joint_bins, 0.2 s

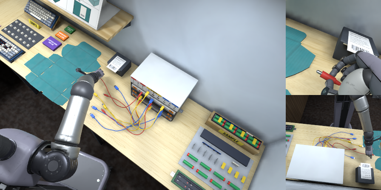R joints 100 -10 20 68 50 23 -13, 632 50 55, 20 42 -88, 90 -44 0, 1, tips 15 29 90, 17 46 91, 6 38 53, -8 36 47. Torso joints 834. Base. Camera 81 -424 1130, 44 12 -89, 36 -93 5

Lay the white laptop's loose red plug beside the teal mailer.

111 129 123 107 130 122 125 0 129 126 128 128 129 129 128 128 128 128 128 128 128 128 128 128
